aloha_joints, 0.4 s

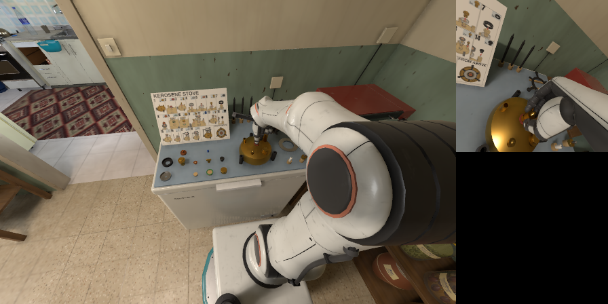R joints 7 -5 128 -40 31 41, 556 -90 142, 0 0 -100, 86 -51 0, 12, tips 21 50 176, 34 84 178, 8 81 177, -15 60 80, -31 60 72. Torso joints 495. Base. Head -8 50. Camera 17 146 708, 64 -9 -77, -14 -99 0
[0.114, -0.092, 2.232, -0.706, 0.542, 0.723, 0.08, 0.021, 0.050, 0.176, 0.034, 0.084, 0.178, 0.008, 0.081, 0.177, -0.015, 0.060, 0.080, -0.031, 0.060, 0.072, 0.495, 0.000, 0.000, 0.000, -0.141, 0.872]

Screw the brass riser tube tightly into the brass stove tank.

[-0.024, 0.000, 2.132, -1.038, 0.946, 1.280, 0.00, 0.023, 0.065, 0.172, 0.032, 0.078, 0.176, 0.008, 0.074, 0.174, -0.015, 0.060, 0.079, -0.031, 0.060, 0.072, 0.496, 0.000, 0.000, 0.000, -0.141, 0.872]
